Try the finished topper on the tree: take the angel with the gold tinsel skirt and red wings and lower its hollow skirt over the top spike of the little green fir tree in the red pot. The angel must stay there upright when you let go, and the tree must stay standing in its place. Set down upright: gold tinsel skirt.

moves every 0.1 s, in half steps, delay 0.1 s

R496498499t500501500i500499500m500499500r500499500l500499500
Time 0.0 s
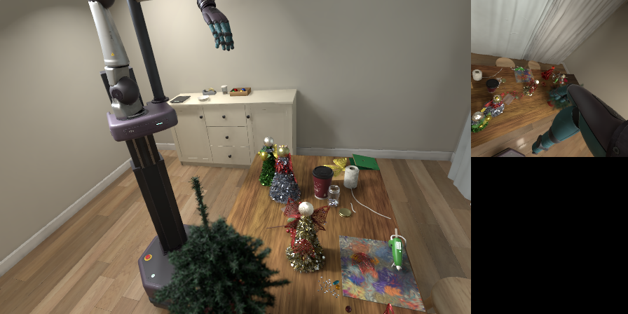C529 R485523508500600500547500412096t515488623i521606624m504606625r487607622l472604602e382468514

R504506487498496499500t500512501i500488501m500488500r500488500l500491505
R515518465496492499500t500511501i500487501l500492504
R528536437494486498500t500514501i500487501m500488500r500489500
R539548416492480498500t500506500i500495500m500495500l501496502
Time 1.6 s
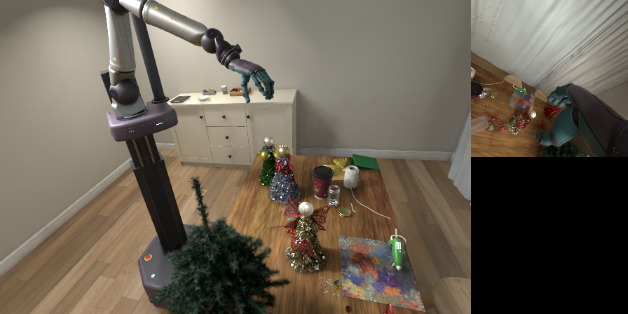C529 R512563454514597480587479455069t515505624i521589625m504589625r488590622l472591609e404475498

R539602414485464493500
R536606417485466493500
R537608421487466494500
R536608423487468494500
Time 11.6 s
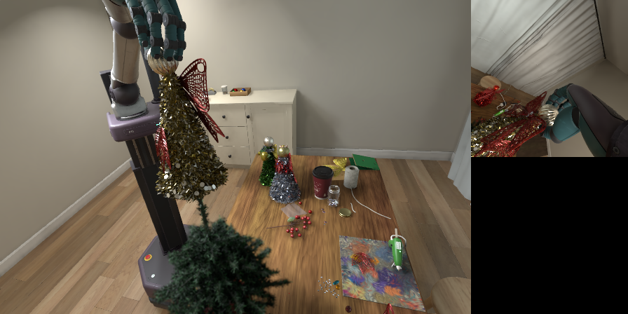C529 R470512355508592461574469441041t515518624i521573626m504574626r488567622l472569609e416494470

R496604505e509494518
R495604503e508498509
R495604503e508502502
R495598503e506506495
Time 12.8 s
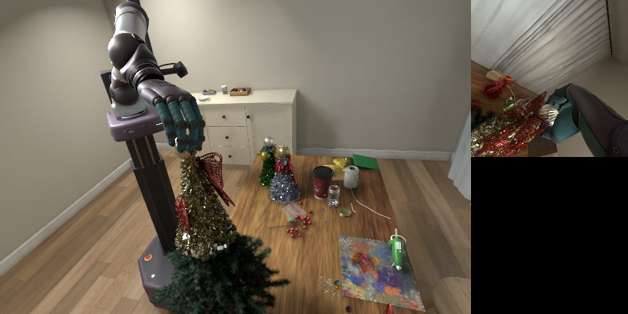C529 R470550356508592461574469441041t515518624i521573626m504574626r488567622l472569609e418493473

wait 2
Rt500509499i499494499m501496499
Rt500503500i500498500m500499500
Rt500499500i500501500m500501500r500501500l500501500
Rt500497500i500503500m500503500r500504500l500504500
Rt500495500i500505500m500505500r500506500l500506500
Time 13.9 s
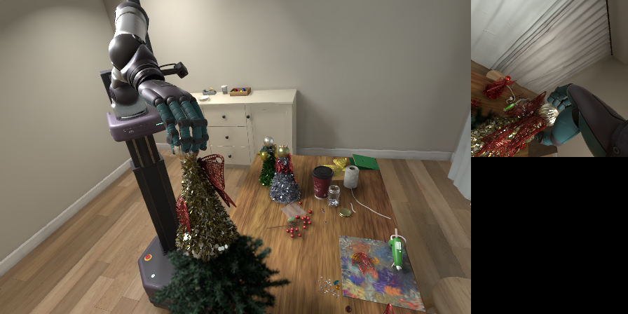C529 R470550356508592461574469441066t515506624i521587625m504587625r488583622l473587610e418493473

hold
R496496501
R496484507
R494468513
R493448523
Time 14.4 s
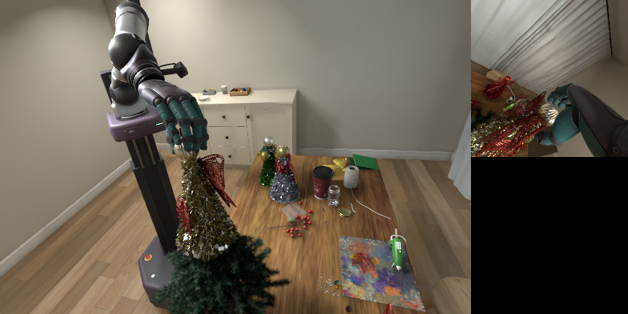C529 R470549356508592461574469441067t515506625i521588626m504588625r488588622l472589609e418493473

R491432531
R486418540
R481408549
R475408555
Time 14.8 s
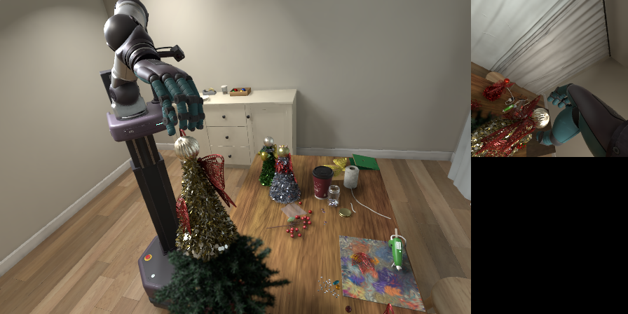C529 R469539360508592461575469441067t515506625i521588626m504588625r488588622l472589609e418489479

R470414558
R469426553e469464547
R471442546e471470539
R479462529e480480525
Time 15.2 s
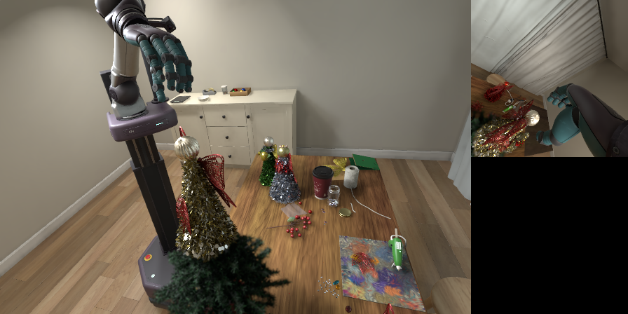C529 R465525369508592461574469441067t515506625i521588626m504588625r488588622l472589609e414482488

hold
hold
hold
hold
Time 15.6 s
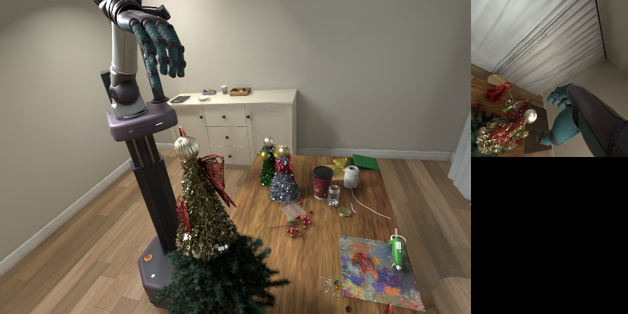C529 R463521373508592461574469441067t515506625i521588626m504588625r488588622l472589609e411480491

hold
R497496503
R497496503
hold
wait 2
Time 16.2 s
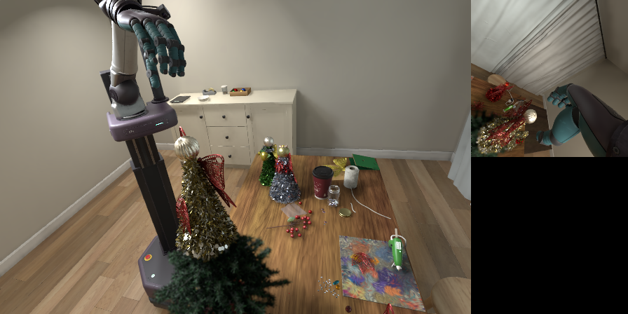C529 R463520373508592461574469441067t515506625i521588626m504588625r488588622l472589609e411479492

hold
hold
hold
hold
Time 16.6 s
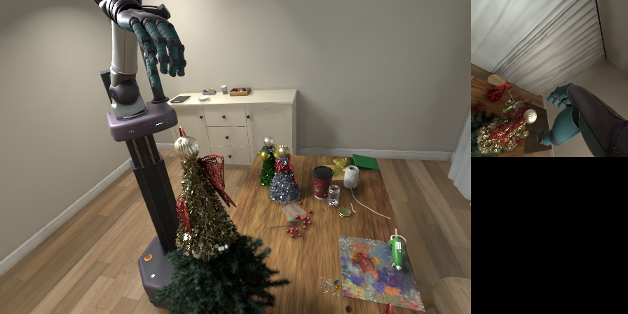C529 R463520373508592461574469441067t515506625i521588626m504588625r488588622l472589609e411479492

hold
hold
hold
hold
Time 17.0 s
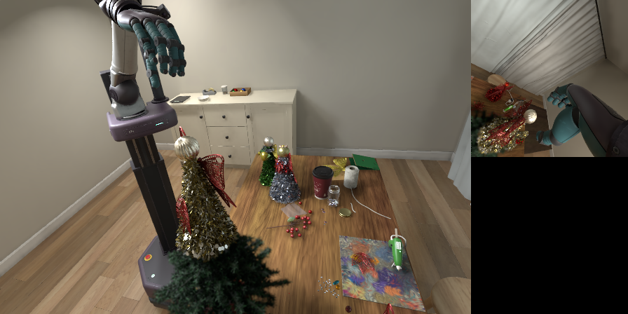C529 R463520373508592461574469441067t515506625i521588626m504588625r488588622l472589609e411479492

done
